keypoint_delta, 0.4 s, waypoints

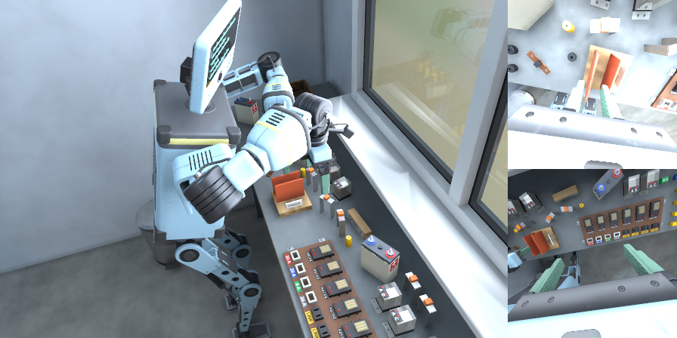R 59 725 783, 0 100 0, 22 0 -97, 110. L -35 967 1106, 1 100 0, 23 0 -97, 30. Base. Camera 1113, -10 65 75, 99 15 0

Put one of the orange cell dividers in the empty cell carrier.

R500500500 L500548501499501502500500503 B500500500
